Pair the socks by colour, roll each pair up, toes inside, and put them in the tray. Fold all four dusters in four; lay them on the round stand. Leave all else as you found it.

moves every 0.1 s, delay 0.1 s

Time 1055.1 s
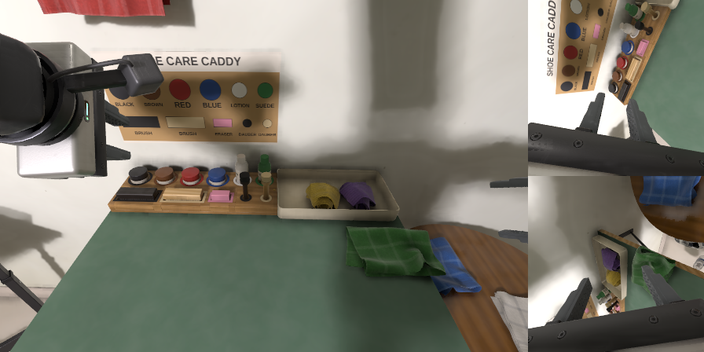C537 R603579332469564571513577437076e623544221 L452540327493564576506577436034e387504264 E490537

R507500493500502500500 L503500502 B501500504
R505500495 L504500502500501500500
R504500496500501500500 L504500501500501500500
R503500497 L503500501
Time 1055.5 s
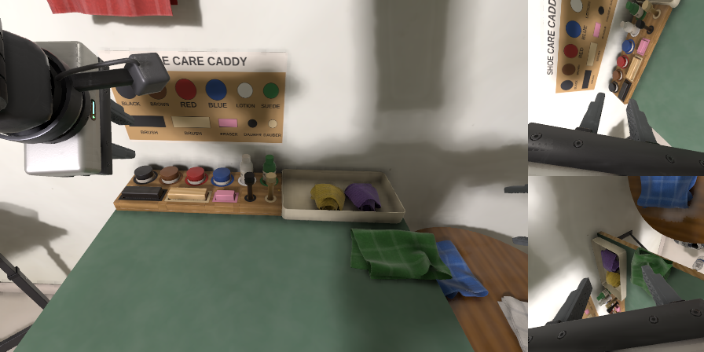C537 R606579329471564571512576436076e622544217 L453540328494564576505577436034e388504265 E490537

R502500498 L502500501
hold
hold
hold
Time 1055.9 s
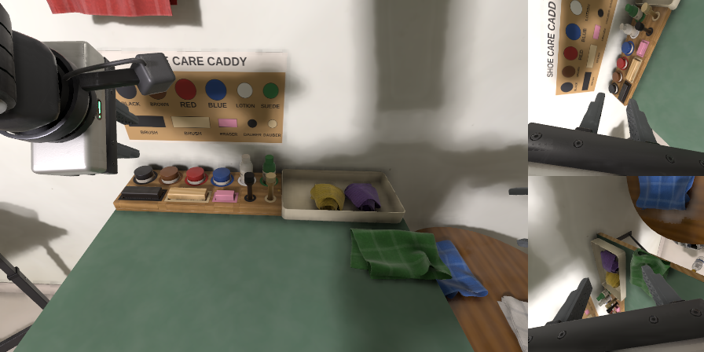C537 R607579328471564571511576436076e621544216 L454540328494564576505577436034e388504266 E490537

hold
R502500502501501500500
R507499505502503499500
R514499509503505498500
R520498514504507497500
